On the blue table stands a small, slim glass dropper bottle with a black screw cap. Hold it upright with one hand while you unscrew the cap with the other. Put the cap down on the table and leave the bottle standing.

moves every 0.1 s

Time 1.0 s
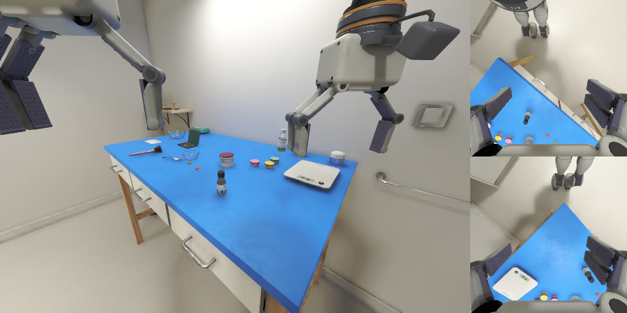C520 R539520307500600500400500494120e584490265 L462508290500600500400500494120e418484251

L500500500500500500460
L500503503501496498460
L500507509503491495460
L500514517505483491500
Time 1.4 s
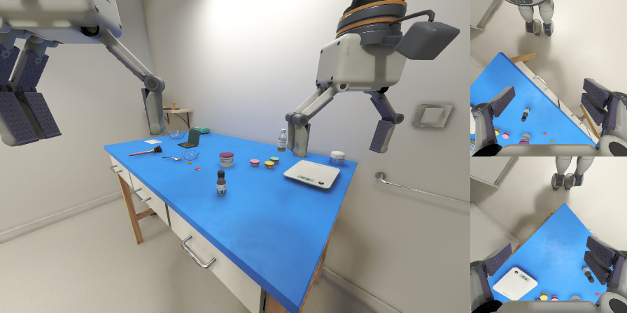C520 R539520307500600500400500494120e584490265 L462510293505600503401505485102e416485251

L500521524506475486460e473518505
L501527531506469480480e463532513
L501530537505465475500e460539513
L502533540503462472500e461542509
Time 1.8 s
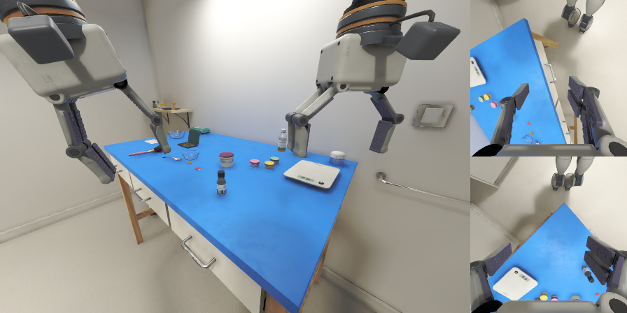C520 R539520307500600500400500494120e584490265 L462521306529594518424534445071e404495254

L504534541501462470500e465540504
L505535542498464468500e470537500
L506536543495466466500e475534498
L507538543492468465500
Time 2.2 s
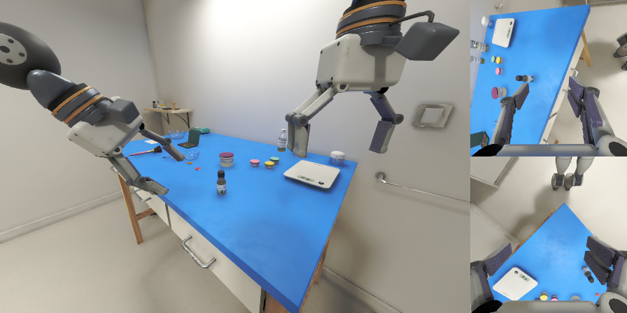C520 R539520307500600500400500494120e584490265 L465537324554576535481552417071e391511256

L508537544491471464500
L509538544489474462500
L510539544487476461500
L509537542486480463500
